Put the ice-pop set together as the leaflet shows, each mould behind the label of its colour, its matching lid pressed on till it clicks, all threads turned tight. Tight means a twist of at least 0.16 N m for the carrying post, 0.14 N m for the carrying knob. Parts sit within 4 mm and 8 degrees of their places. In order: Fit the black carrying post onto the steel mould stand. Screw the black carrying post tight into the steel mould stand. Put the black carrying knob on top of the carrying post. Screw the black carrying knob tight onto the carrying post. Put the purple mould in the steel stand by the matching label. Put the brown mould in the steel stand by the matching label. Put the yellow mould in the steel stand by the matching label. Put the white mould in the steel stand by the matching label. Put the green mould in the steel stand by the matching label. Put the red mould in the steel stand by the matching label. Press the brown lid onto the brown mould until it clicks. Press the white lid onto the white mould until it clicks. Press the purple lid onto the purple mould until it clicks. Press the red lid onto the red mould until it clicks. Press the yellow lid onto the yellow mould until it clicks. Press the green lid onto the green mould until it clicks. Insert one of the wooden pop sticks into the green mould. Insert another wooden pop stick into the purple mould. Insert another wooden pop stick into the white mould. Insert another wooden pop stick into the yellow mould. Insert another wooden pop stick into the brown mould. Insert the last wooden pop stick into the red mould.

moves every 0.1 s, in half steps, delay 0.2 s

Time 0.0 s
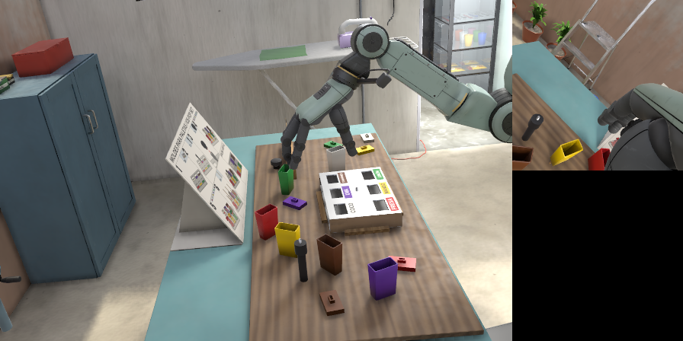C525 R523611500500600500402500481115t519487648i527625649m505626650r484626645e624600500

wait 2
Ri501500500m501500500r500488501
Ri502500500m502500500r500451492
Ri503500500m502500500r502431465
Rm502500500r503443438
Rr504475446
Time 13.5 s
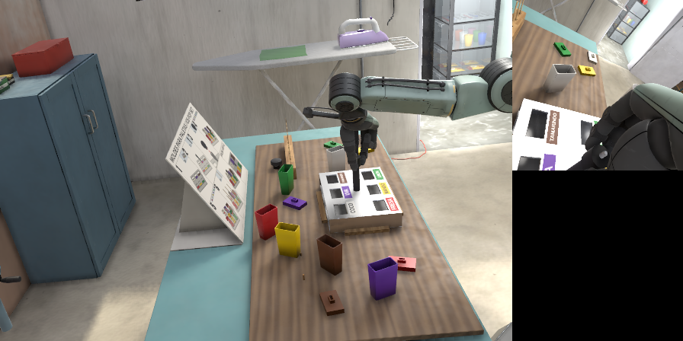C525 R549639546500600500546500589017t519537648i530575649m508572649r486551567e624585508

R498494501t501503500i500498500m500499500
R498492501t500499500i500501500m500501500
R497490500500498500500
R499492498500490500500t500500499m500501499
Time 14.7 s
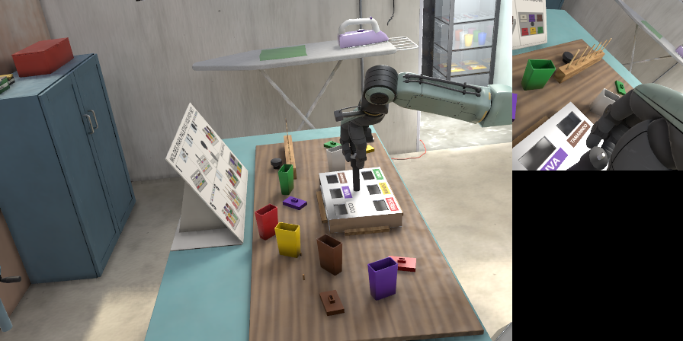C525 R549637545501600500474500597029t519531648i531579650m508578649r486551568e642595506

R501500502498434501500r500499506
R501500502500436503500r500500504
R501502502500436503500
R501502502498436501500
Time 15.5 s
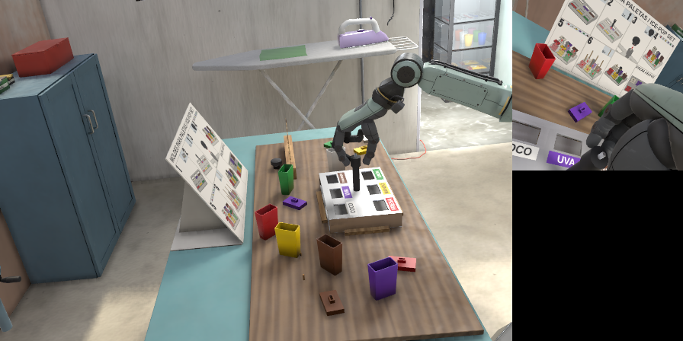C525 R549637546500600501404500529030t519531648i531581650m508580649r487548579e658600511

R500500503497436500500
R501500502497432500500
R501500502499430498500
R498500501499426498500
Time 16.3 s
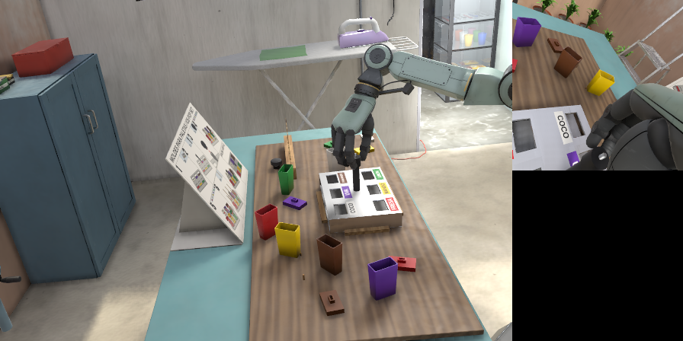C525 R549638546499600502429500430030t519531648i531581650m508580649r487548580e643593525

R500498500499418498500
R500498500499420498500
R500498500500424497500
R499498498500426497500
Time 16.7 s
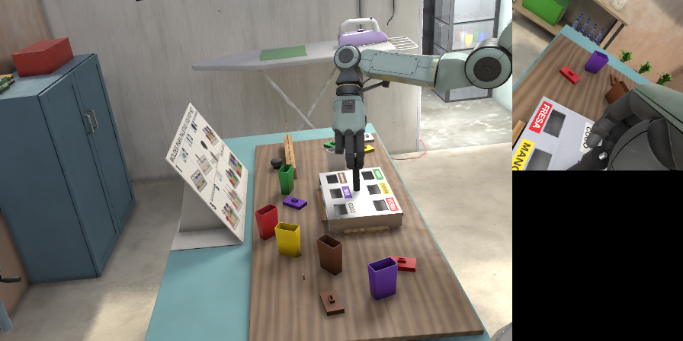C525 R549638546498600501484500401030t519531648i531581650m508580649r487548580e626580534

R500496497500448497500
hold
R503498500500496497500
hold
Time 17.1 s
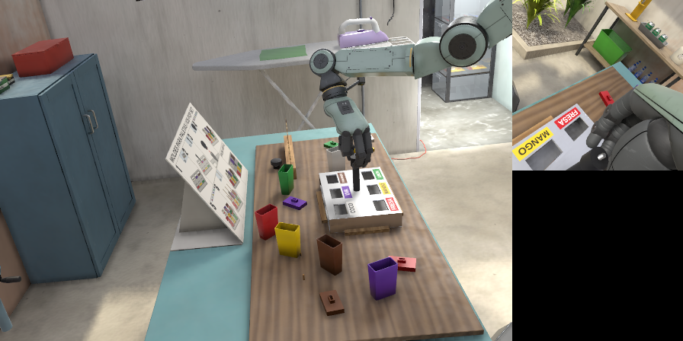C525 R549637546499600500529500404030t519531648i531581650m508580649r487548580e612566537

R500500500
hold
hold
R500500500t500501500i500499500m501498500
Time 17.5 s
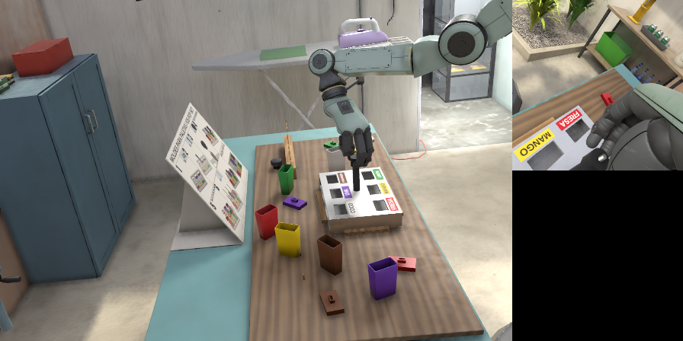C525 R549637546500600500529500404030t519531648i531581650m508580649r487548580e611565537

Rt500504500i500495500m501495500
Rt500508500i500492500
R500502500500502500500t500508500i500496500m500496500
R500502500500510500500t500498500i500496500m499500500
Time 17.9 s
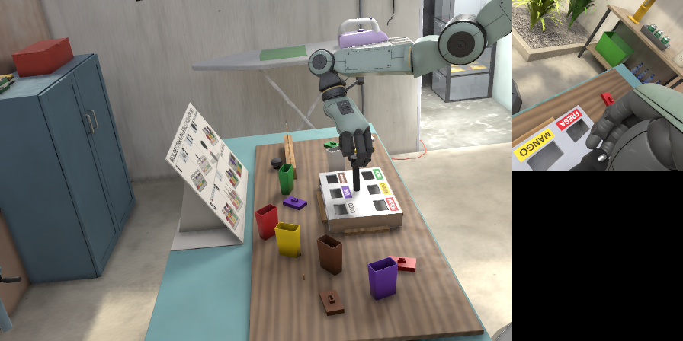C525 R549637546500600500529500404025t520534648i531577650m509577650r487548580e611565537

R500502500500522500500t500502499i499499499m499498499
R500502500500544500500t501511497i499495499m499494498r500501497
R500500500500564500500t502520494i499492497m500491496r500500496
R500500500500574503500t502520494i499491497m500491496
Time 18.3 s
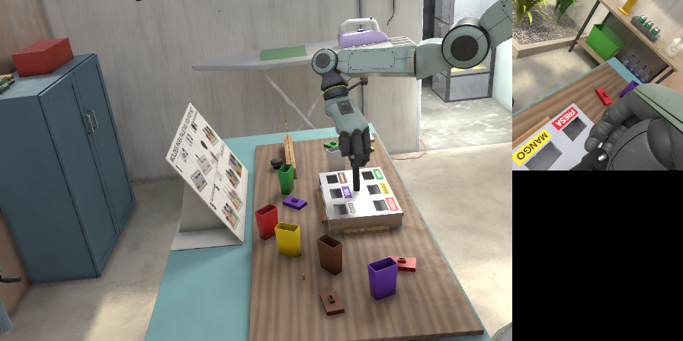C525 R549638546500600500517500401021t519535648i531574650m508576649r487548580e613568537

R500500500500580503500i498490497m500490496r500500497
R502500499500582500500r500500497
R502500499500584500500r500500497
R500500500500584503500r500501497
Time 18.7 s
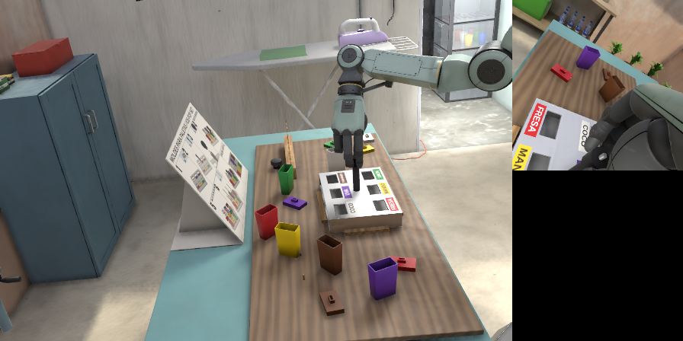C525 R549638546500600500461500408018t519538648i531574649m508575649r487549575e628582534

R501500502500582503500r500501497
R502500499501576502500
R500500500500574500500r500501497
R500500500500570500500
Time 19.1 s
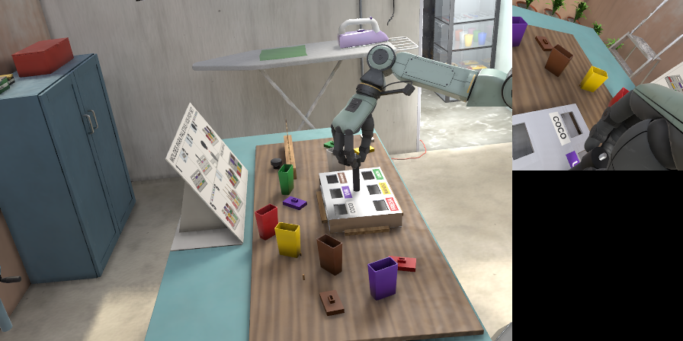C525 R549638546500600500414500449018t519538648i531574650m508576649r487550571e644594525

R502500499503566500500
R502500499503564500500r500501499
R500500500500564500500
R501500502500562500500
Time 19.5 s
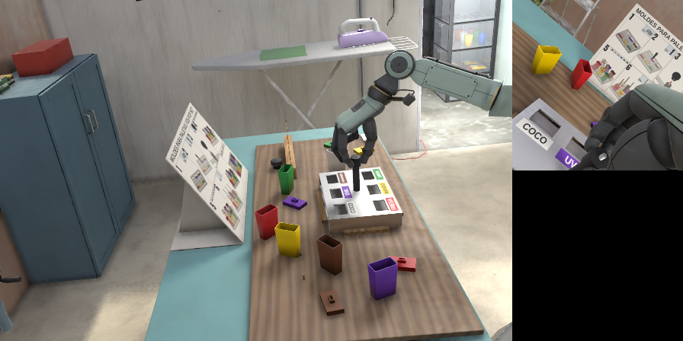C525 R549638546500600500400500499018t519538648i531574650m508575649r487550568e654599516

R503500500502562499500
R500500500502562499500
R500500500502562499500
R503500500500562500500
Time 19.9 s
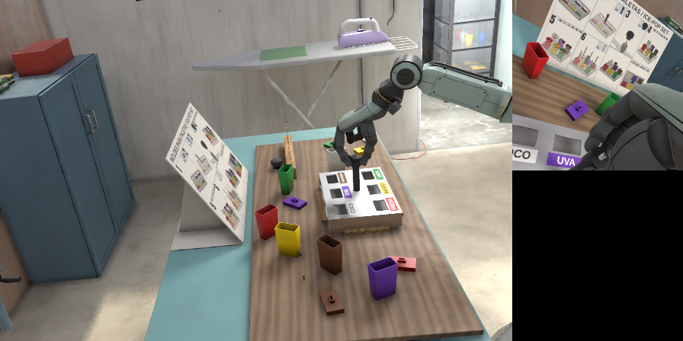C525 R549638545500600500411500546018t520538648i531574650m508575649r487551568e658600510

R503500500500564500500
R501500502500568497500
R500500500500570497500
R502500499502574499500
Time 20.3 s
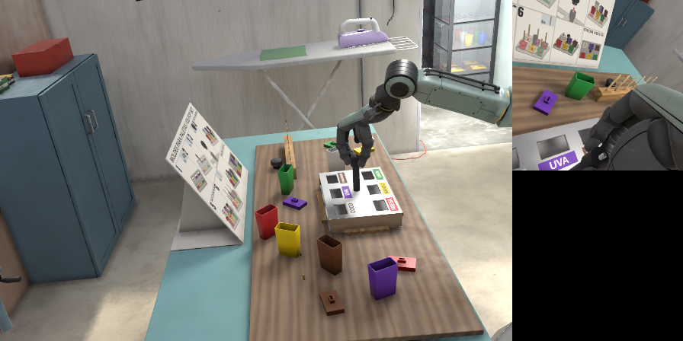C525 R549638545499600500443500582018t520538648i531574650m508575649r487551568e654600508

R503500500500578500500
R501500502499578498500
R500500500499580498500
R500500500499582498500
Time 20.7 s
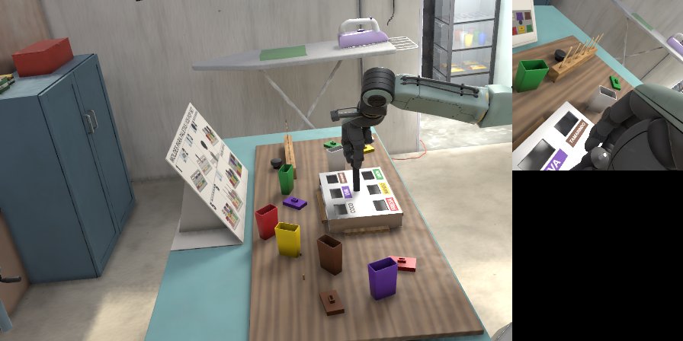C525 R549638546499600500497500600018t520538648i531574650m508575649r487551568e641595506

R503498500500560497500
R503498500500526497500
R502498499499506498500
hold
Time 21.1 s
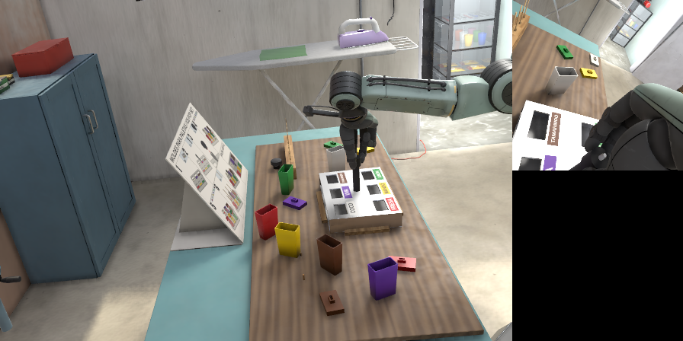C525 R548638546499600501544500590018t520537648i531574650m508575649r487551568e625586507

Rt500518495m499492497
Rt500509498i499495499m500496499
Rt500500499i500501500m501500500
Rt500499500m500501500
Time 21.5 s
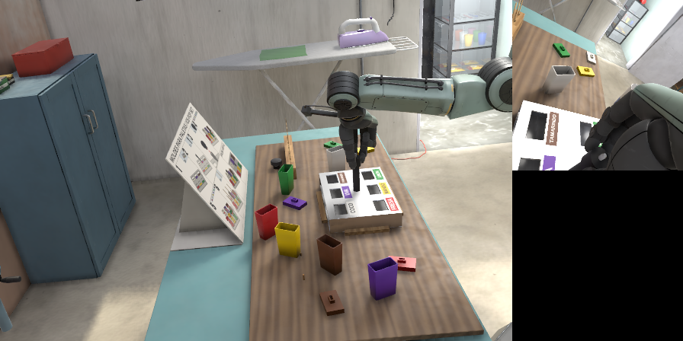C525 R548638546500600500547500588018t520537648i531574650m508575649r487551568e624585508

Ri500501500
R500500500498492501500t499500500m500501500
R500500500500484500500t500499500i500501500m500502500
R500500500500462500500t500497500i500503500m500503500
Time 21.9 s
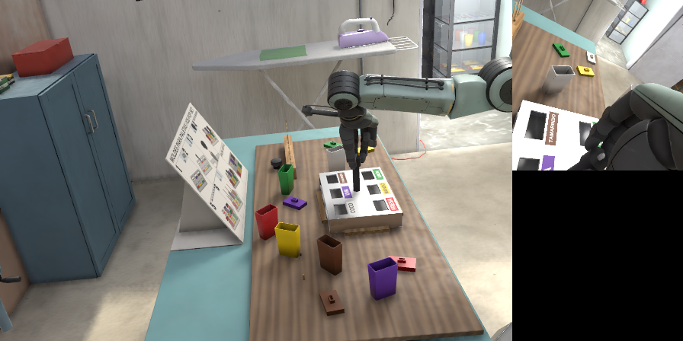C525 R549638546500600500546500589022t521535648i531576650m508576650r487551568e624585508

R502502499500436500500
R502500499500420503500i500503500m500502500r500499503
R502498499500418503500t499500500r500499506
R503500500501420502500t499500500m500501500r500499506
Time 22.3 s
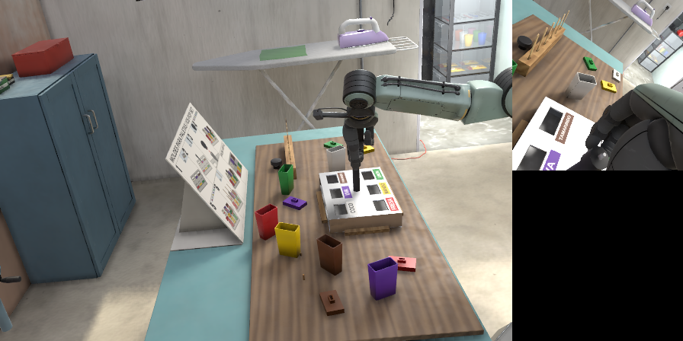C525 R549638545501600500511500599028t520532648i531579650m508579650r487551568e632590507

R501502502501422502500r500499507
R498500501500426503500r500499506
R500498500500430503500r500499504
R501498502500434503500r500499502
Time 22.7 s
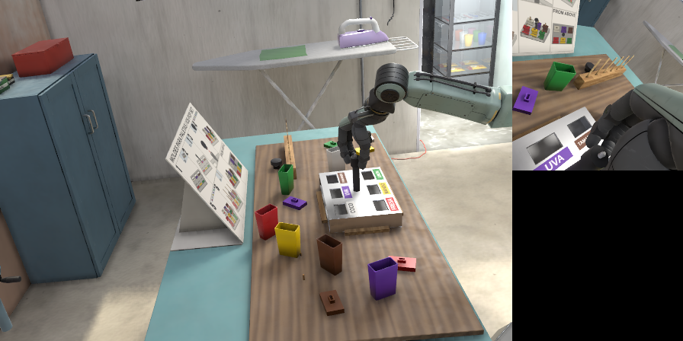C525 R549638545501600500453500588029t519532648i531580650m508580650r487549576e648598507

R501500502498436501500
R501500502498436501500t500499500
R498498501500436503500
R498500501500438503500
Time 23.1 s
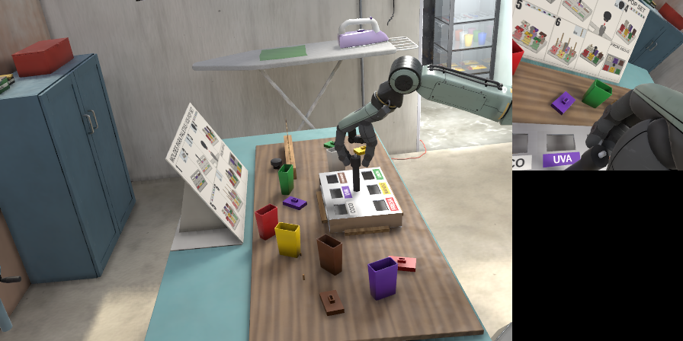C525 R549638545501600500416501555029t519532648i531580650m508580650r487548579e657600509

R500500503498438501500
R500498503498436501500
R498498501498436501500
R498500501499434498500
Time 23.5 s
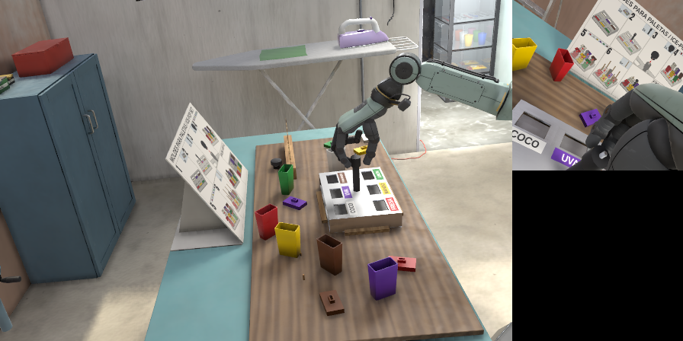C525 R549638546500600501401500510030t519531648i531580650m508580650r487548579e657600513

R498498501499430498500
R500498503498428501500
R500500503498424501500
R498500501499420498500
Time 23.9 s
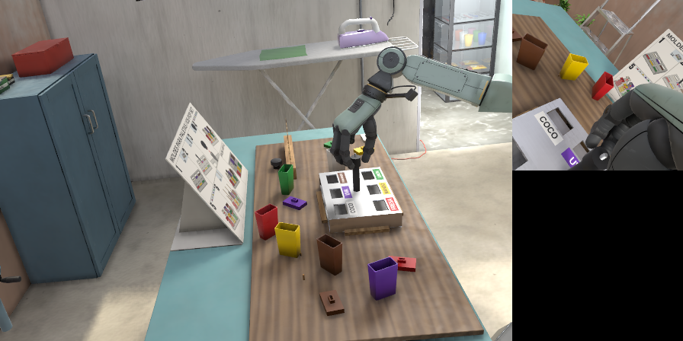C525 R549638546500600501409500459030t519531648i531580650m508580650r487548579e650597520

R497498502499416498500
R497498502499414498500
R498498501499416498500
R499496498499420498500
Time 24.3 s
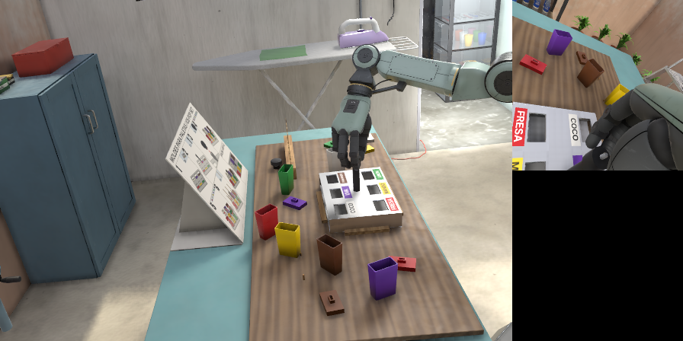C525 R549638546499600501449500414030t519531648i531580650m508580650r487548579e636588530

R499496498499424498500
R498496501500426497500
R498496501500438497500
R499496498499466498500
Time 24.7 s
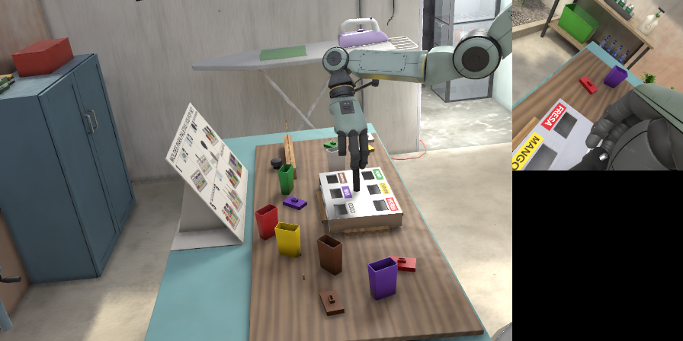C525 R549638546499600500507500400030t519531648i531580650m508580650r487548579e620574536

R500498497500490500500
hold
R501498502502500499500
hold
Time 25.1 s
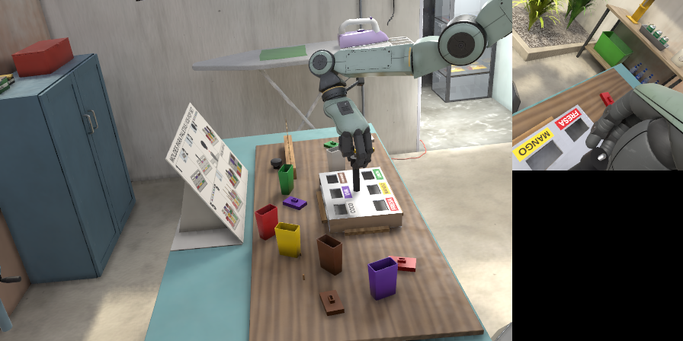C525 R549638546499600500529500404030t519531648i531580650m508580650r487548579e611566537

hold
hold
Ri500499500
R500500500t500504500i500495500m500496500
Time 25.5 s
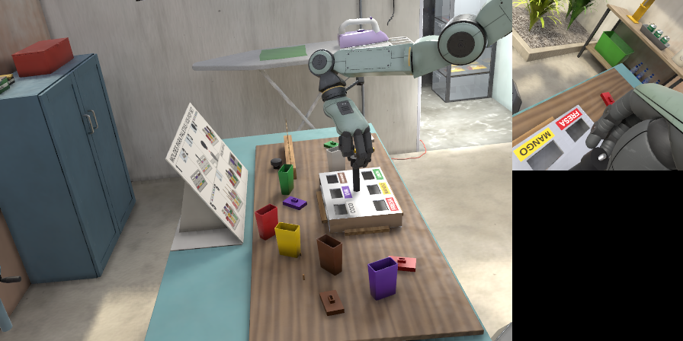C525 R549638546500600500529500404030t519531648i531580650m508580650r487548579e611565537

R500502500t500507500i500494500m500495500
R500502500500502500500t500504500i500494500m500495500
R500500500500510500500t500504500i500495500m500495500
R500500500500522500500t500503499i499497499m500498499
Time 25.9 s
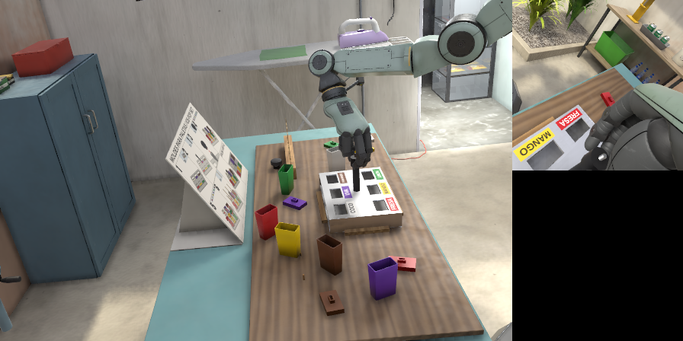C525 R549638546500600500529500404022t519535649i531575650m508577650r487548579e611565537

R501502502500544500500t501512497i498494498m500495498r500501497
R501502502500564500500t502520494i498491497m499492496r500500496
R500500500500574503500t503520494i498490497m499491496
R502500499500580503500t503521494i498488496m499489496r500500497
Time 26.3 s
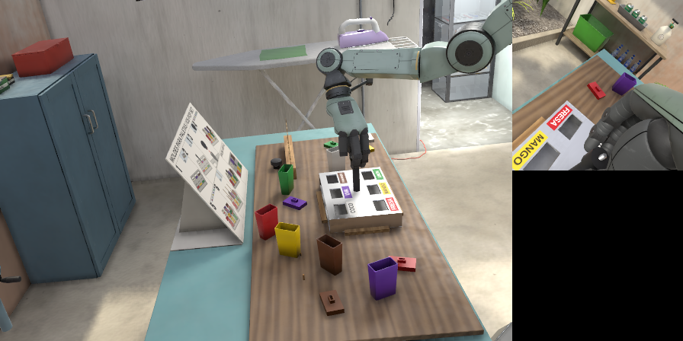C525 R549638546501600500504500400019t519537648i531574650m508576650r487549578e616571537

R502500499500582500500t503520494m500489496r500500497
R500500500500582500500r500500497
R502500499501582502500r500501497
R502500499501582502500r500501497
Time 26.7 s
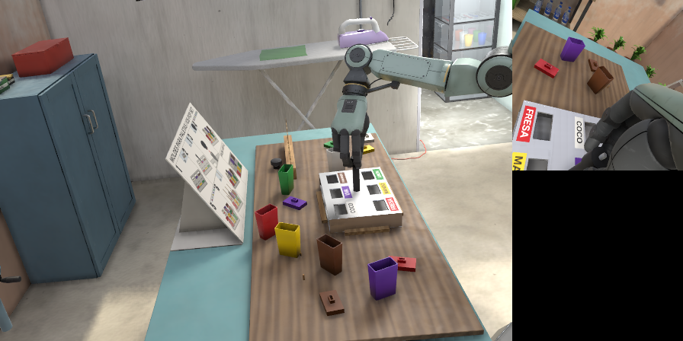C525 R549638546501600500446500416018t519538648i531574650m508575650r487549573e632585532

R502500499500578503500
R502500499501574502500r500501497
R500500500500570500500
R500500500500566500500
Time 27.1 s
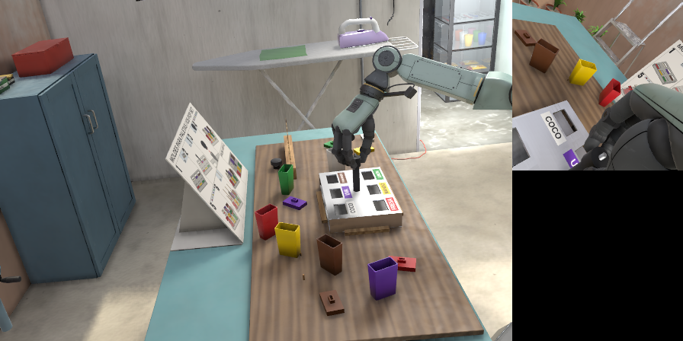C525 R549638546500600500408500462018t519538648i531574650m508575650r487550570e647595522

R502500499503564500500r500501499
R502500499503564500500
R500500500500562500500
R502500499500562500500
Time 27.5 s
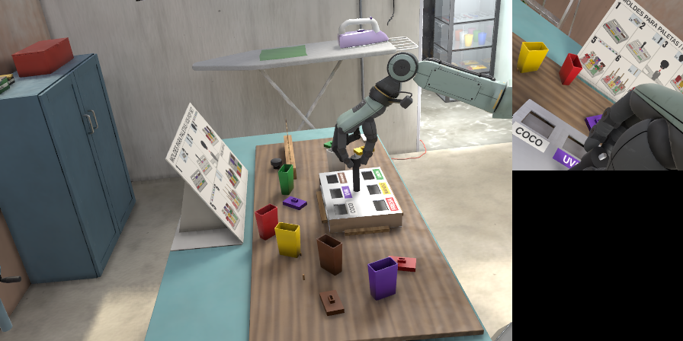C525 R549638546500600500401500512018t519538648i531574650m508575650r487551568e656599514

R502500499502562499500
R500500500502562499500
R500500500502562499500
R502500499502564499500
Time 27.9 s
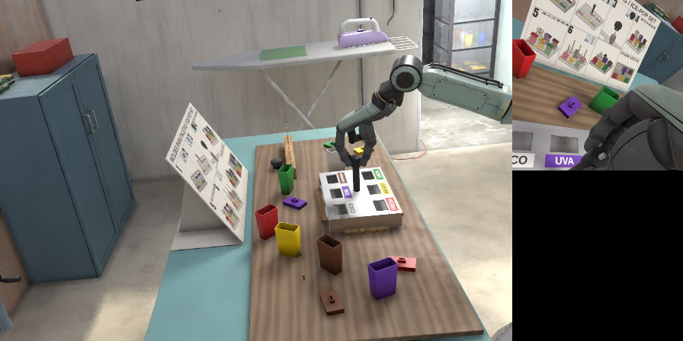C525 R549638546500600499417500556018t520538648i531574650m508575650r487551568e658600510

R502500499500568500500
R500500500500570500500
R500500500500572497500
R500500500500576497500
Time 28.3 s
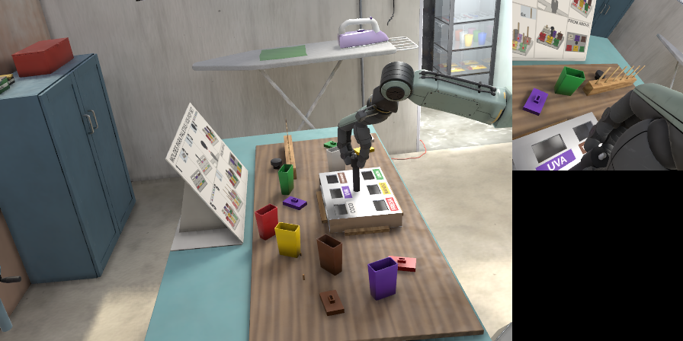C525 R549638545499600500455500589018t520538648i531574650m508575650r487551568e652599507

R500500500500580500500
R500500500500582500500
R500500500499582498500
R500498500499560498500
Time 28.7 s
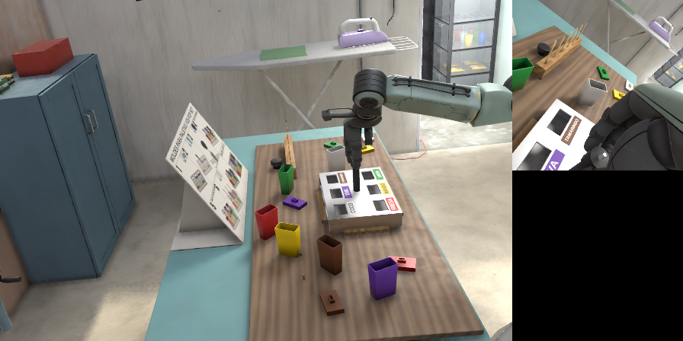C525 R549638546499600500512500599018t520538648i531574650m508575650r487551568e637593506

R503498500499526498500
R503498500
hold
Rt500519494m499491496
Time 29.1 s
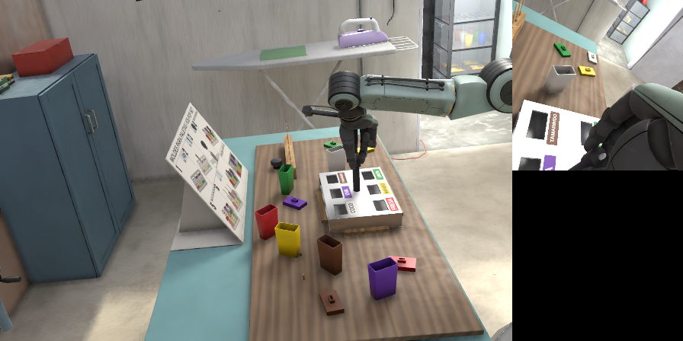C525 R548638546500600500546500589018t520537648i531574650m508574650r487551568e624585508

R502498499500500500500t500509497i499495498m500496498
R502500499t499500500i500501500m501500500
Rt500499500m500501500
hold
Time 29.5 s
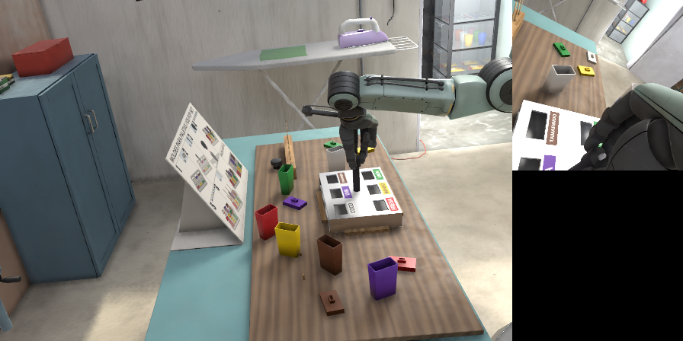C525 R549638546500600500547500588019t520537648i531574650m508575650r487551568e624585508

R500500500500492500500t500500499i500501500m500501500
R500500500500482500500t500499500i500501500m500502500
R500500500500462500500t500496500i500505500m500505500r500499501
R502500499500436500500t499495500i499505500r500498506
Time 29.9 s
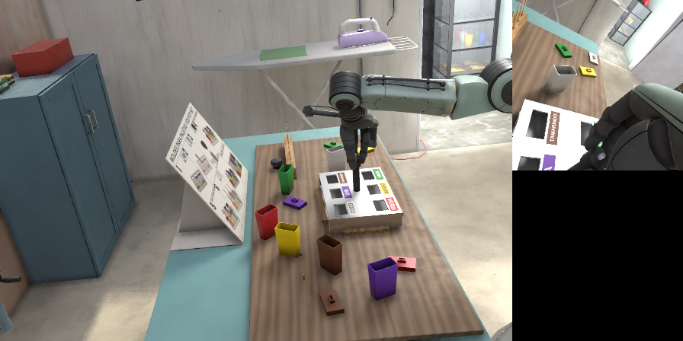C525 R549638546500600500543500590022t521535648i531576650m508576650r487551568e625585508

R502500499500422500500t499497500r500497508
R503500500501418502500t499500500i500501500r500498508
R501500502500418503500r500500506
R501500502500422503500
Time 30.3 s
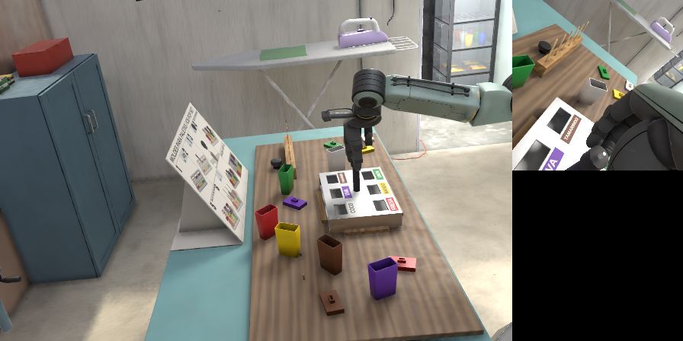C525 R549638545501600500496500600031t520531648i530581650m508581650r487548574e636593506

R500498500500428503500r500500502
R500498500501432502500
R500500500500434503500
R500500503498436501500
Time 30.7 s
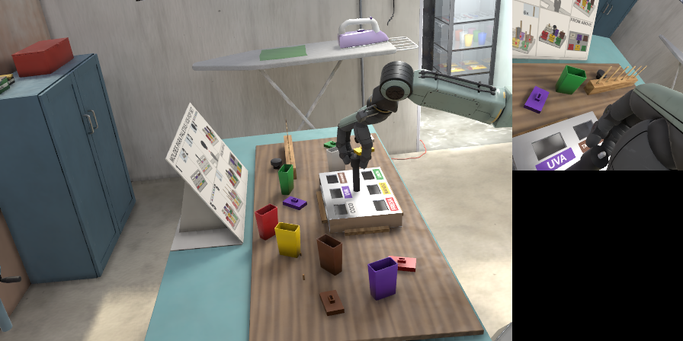C525 R549638545501600500442500582030t519532649i531581650m508581650r487548579e651599507

R500500503498436501500
R498498501500436503500
R501500502500438503500
R501500502498438501500
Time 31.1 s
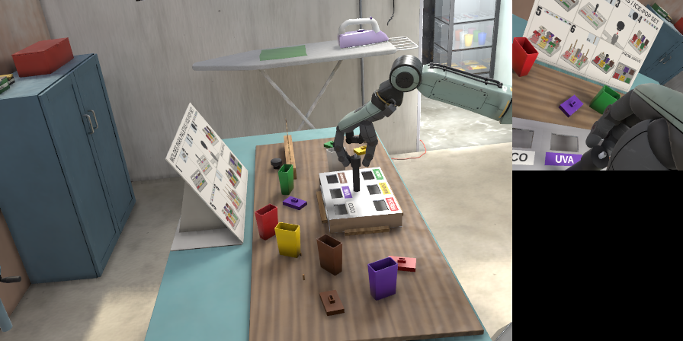C525 R549638546501600500410500544030t519532649i531581650m508581650r487548579e657600510

R498500501497436500500
R497498502498436501500
R500500503498434501500
R500498503499432498500
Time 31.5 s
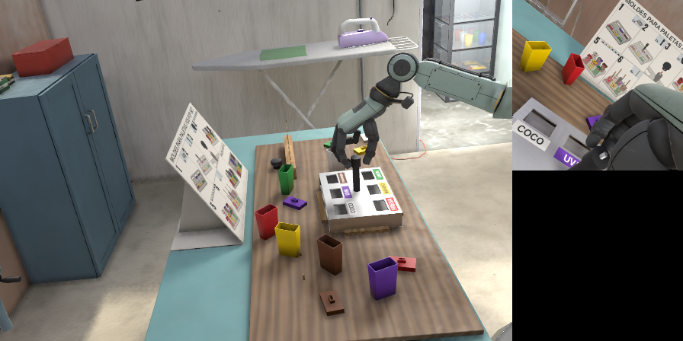C525 R549638546500600501400500498030t519532649i531581650m508581650r487548579e656599514

R498498501499428498500
R498498501497424500500
R500500503497420500500
R498498501499416498500
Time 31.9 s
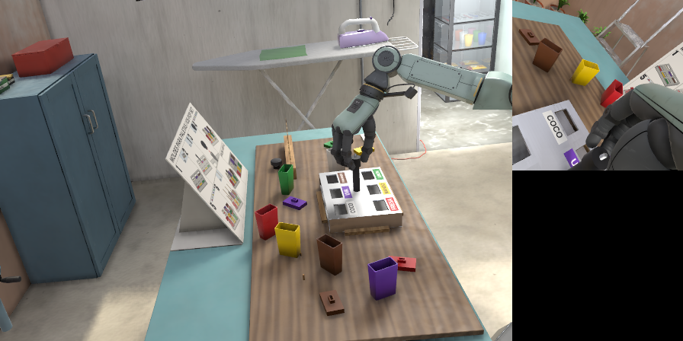C525 R549638546500600501415500447030t519532649i531581650m508581650r487548579e647595522

R498498501499414498500
R498498501499416498500
R497498500499420498500
R497496500499424498500
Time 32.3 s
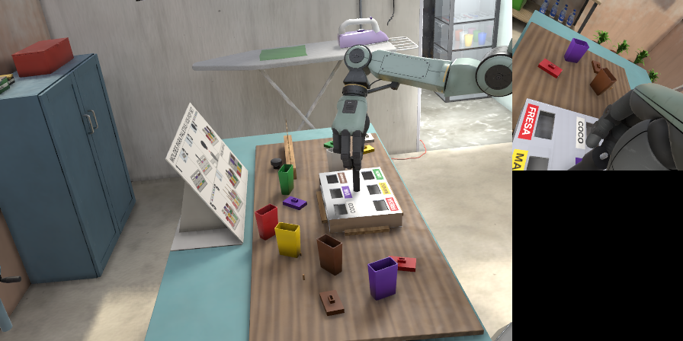C525 R549638546499600500464500407030t519532649i531581650m508581650r487548579e632585532

R500496500502426499500
R500496500502438499500
R500496500500466497500
hold
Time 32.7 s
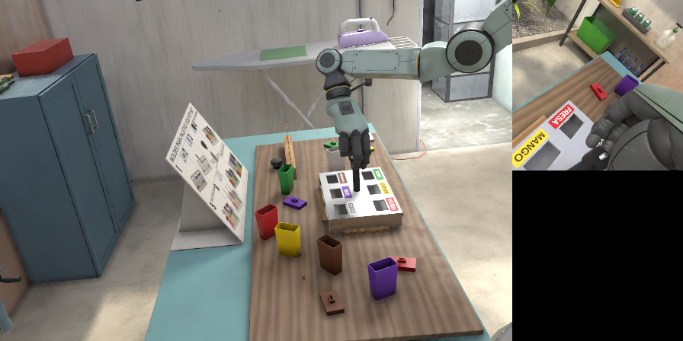C525 R549638546499600500520500402030t519532649i531581650m508581650r487548579e616570537

R502500499500498500500
R500500500500500500500
R500500500
hold
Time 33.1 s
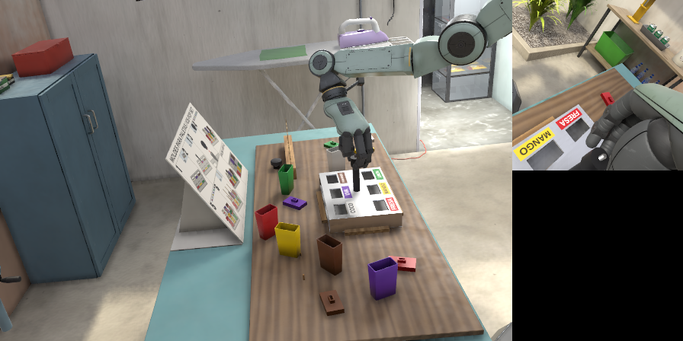C525 R549638546499600500529500404030t519532649i531581650m508581650r487548579e611565537

Rt500502500i500496500m500497500
Rt500505500i500493500m500495500
Ri500493499m500495500
Rt500504500i500494499m500495500
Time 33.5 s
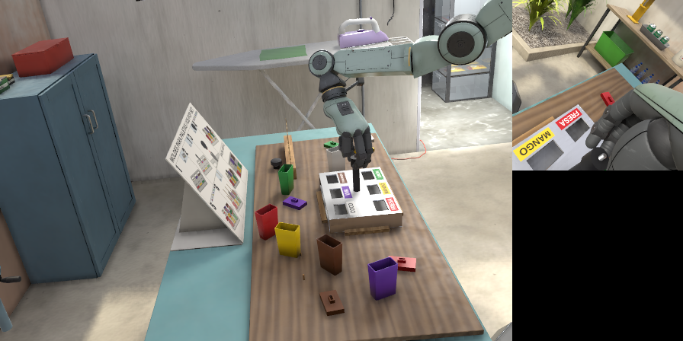C525 R549638546500600500529500404027t519533649i531579650m508579650r487548579e611565537

R500500500500502500500t500500499i500498500m500499500
R500500500500512500500t501508498i499495499m500496498r500500499
R500500500500526500500t502517495i498492497m500493496r500500496
R501500502500548500500t502521494i498489497m500490496
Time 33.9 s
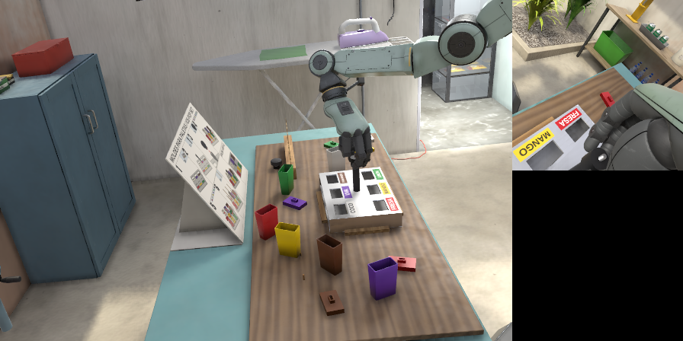C525 R549638546500600500527500404021t519535648i531574650m508576650r487548579e611565537

R501500502500566500500i498490497r500500496
R500500500501576502500i498489496m499490496r500500497
R500500500501580502500i498489496r500500497
R500500500498582501500r500501497
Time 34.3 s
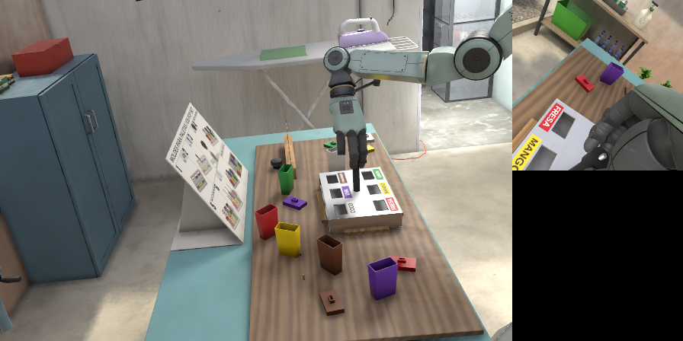C525 R549638546501600500487500401018t519537648i531573650m508575650r487548575e620575536

R501500502498584501500
R500500500501584502500r500501497
R502500499501580502500
R502500499501576502500t503519494r500501497
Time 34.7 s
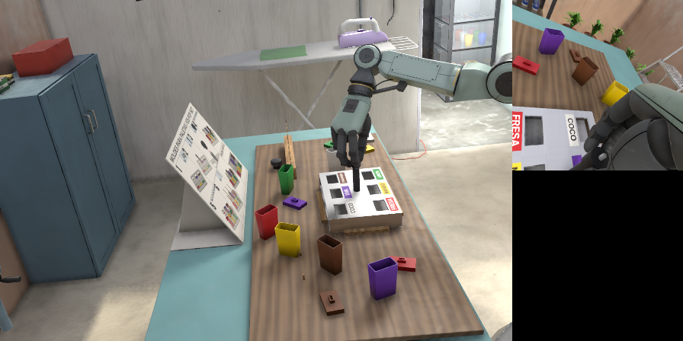C525 R549638546500600500431500427017t519538648i531573650m508575649r487549571e637589529

R500500500500574500500
R500500500500570500500
R502500499501566502500r500502499
R503500500503564500500
